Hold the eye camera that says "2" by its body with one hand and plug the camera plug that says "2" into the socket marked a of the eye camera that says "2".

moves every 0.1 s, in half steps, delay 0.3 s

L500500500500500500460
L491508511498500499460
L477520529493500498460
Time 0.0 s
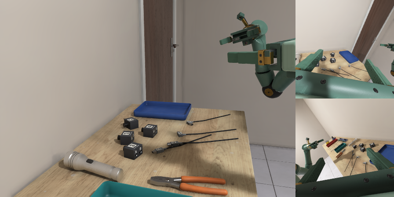C515 R588511513431512429434529569110e650572550 L553513385449508586585491552110e625566336

R502498499 L465530547490500494486
L457538556488498493500
L451542562486498494500
L446546567484500494500
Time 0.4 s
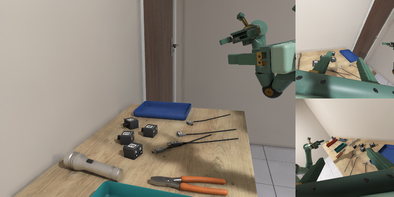C515 R588511513431512429434529569110e650572550 L548517392449513585585491552056e622565336

L445550569483500492500e446476499
L445550571485498492500e440478507
L443548572485498492500e435476514
L445548569483498492500e432478523
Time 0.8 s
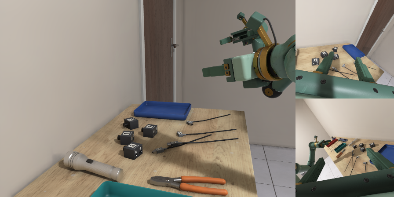C515 R588511513431512429434529569110e650572550 L538526404450524584585493552056e616561334

L445548569483498492500e431486534
L445550569483498492500e432492546
L445548569483498492500e435496556
L445546569484498494500
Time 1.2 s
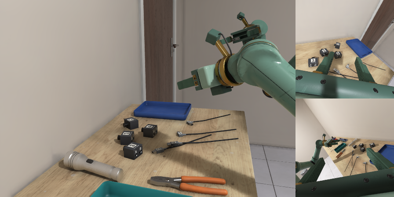C515 R588511513431512429434529569110e650572550 L526537420452537580584494554056e601556337

L445548571484498494500
L445548571483500492500
L445548571483500492500
L445546571483498492500
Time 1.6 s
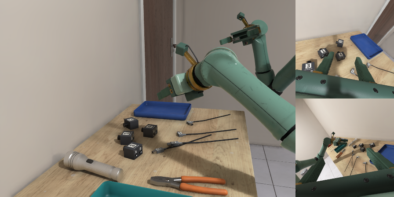C515 R588511513431512429434529569110e650572550 L513548435454549574583496555056e587555349

L445546569483498492500
L445546569484498494500
L450544566486498494500
L455540560486498494500
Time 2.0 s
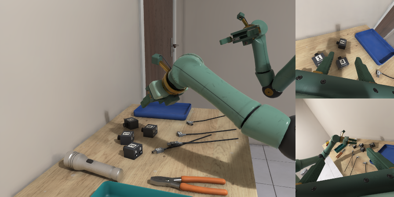C515 R588511513431512429434529569110e650572550 L499561453458562566583498555056e572551371

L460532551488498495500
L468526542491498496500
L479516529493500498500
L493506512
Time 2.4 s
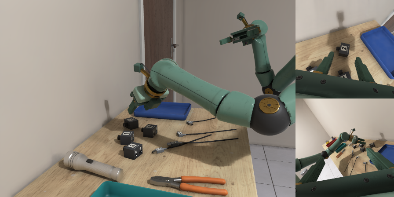C515 R588511513431512429434529569110e650572550 L489569464461570560583499556056e567547385

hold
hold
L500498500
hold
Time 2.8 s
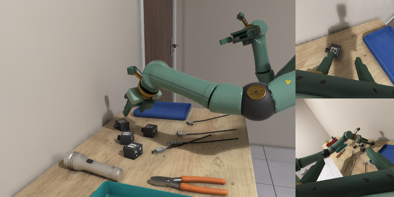C515 R588511513431512429434529569110e650572550 L486573469462573557583500556056e565542395

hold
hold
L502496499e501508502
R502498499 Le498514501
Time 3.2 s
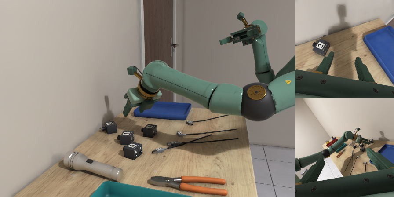C515 R588511513431512429434529569110e650572550 L486573469462573557583500556056e565542396

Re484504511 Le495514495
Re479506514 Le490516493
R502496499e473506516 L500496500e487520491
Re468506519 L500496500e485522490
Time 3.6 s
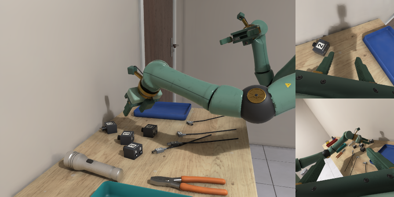C515 R588511513431513429434529569110e649572550 L486572469462573557583500556056e564544396

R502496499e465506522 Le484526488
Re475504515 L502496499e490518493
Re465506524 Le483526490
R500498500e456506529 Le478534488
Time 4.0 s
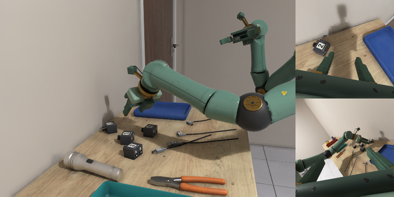C515 R588510513431513429434529570110e642574554 L485573469462573557583500556056e561549394

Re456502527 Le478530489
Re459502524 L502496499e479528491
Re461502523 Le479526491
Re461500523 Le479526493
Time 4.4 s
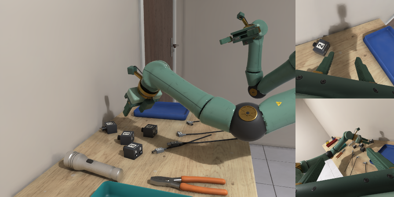C515 R588510513431513429434529570110e634574560 L486572469461573557583500556056e557555391

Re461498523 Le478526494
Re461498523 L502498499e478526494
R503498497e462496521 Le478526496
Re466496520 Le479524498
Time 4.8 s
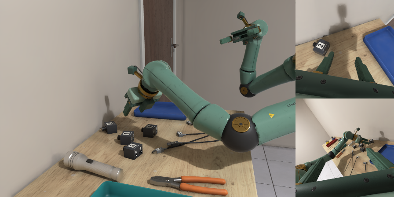C515 R588510513431513429434529570110e625574565 L486572469461573557583500556056e552561390

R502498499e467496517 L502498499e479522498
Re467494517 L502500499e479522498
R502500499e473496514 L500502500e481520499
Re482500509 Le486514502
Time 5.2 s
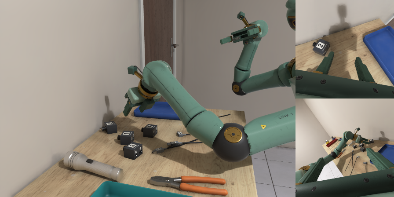C515 R588510513431513429434529570110e619573569 L486572469461573557583500556056e549565389

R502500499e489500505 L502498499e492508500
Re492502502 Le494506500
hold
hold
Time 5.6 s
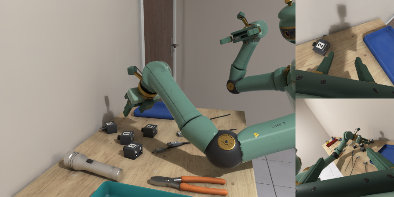C515 R588510513431513429434528570110e614571572 L486572469461573557583500556056e545569389

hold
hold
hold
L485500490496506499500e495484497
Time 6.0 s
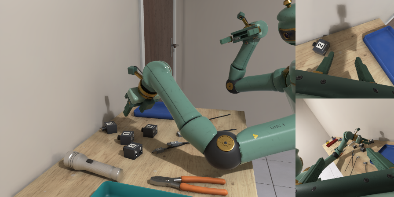C515 R588511513431513429434528570110e613571572 L486572469461573557583500556056e544570389

L465500481493512498500e491464496
L448500469491516496500
L435502462488520495500
L437514468488520495500
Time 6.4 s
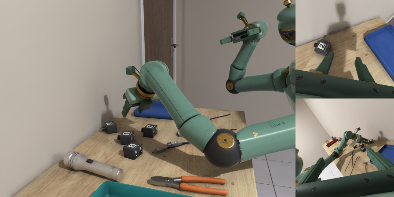C515 R588511513431513429434528570110e612571573 L483573468464574556584500554056e544568389

L444528478491518496500
L467538493495510497500
L488542508
L495536512
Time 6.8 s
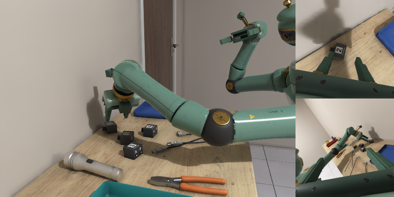C515 R588511513431513429434528570110e612571573 L470575461475580555591500541056e542557394

L496526509
L499512504
hold
hold
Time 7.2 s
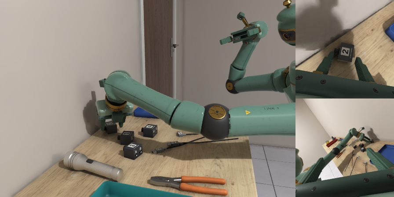C515 R588511513431513429434529570110e612571573 L466584462478581554592500538056e542556401

L500500500500500500460
L500500500500500500460
L502500499500500500460
L502500499500500500490
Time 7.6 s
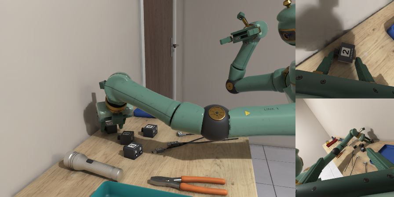C515 R588511513431513429434528570110e612571573 L466585462477581554592500538056e542557401

L502500499500500500490
L502500499500500500490
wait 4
L505478503500502500500
L512454507500504500500
L534442517498510501500
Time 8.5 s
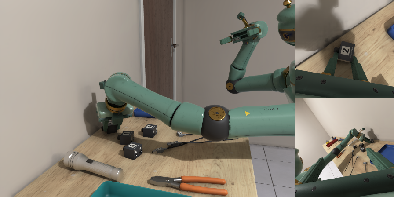C515 R588511513431513429434529570110e612571573 L466585462477581554592500538034e542557401

L558448528498518501500
L577468539500524500500
L590490546502528499500
L595500548502530499500
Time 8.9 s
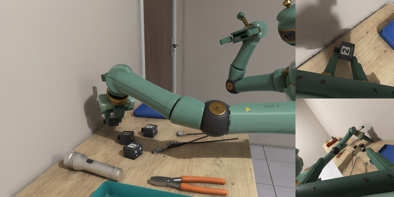C515 R588511513431513429434528570110e612571573 L471576465480581555594501533034e541553399

L597500550499530498500e503526503
L597498550499530498500
L597500550499530498500
L596500548499530498500
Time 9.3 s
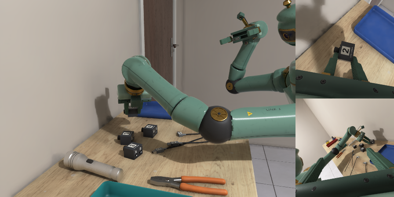C515 R588511513431513429434529570110e612571573 L490573475491581558599501513034e542558397

L596500548502530499500
L596500548502530499500
L596500548499530498500
R502498499 L596498548499530498500
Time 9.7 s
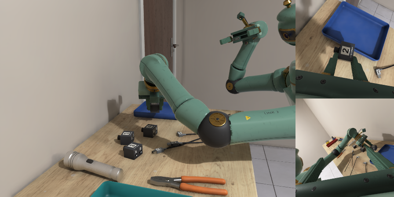C515 R588511513431513429434529570110e612571573 L511573486505581558600501491034e542561400

L596498548500530500500e508508543
L594500546500530500500e509508547
L593502544500530500500e509506547
L589508544500528500500
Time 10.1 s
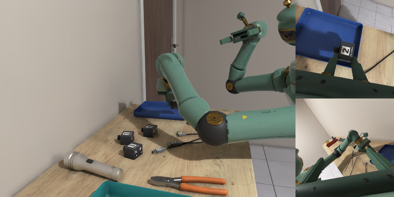C515 R588511513431513429434529570110e613571573 L532574497518581555595500469034e543563408

L580518540502526499500
L555536526502518499500
L526548511
L509540504499502498500
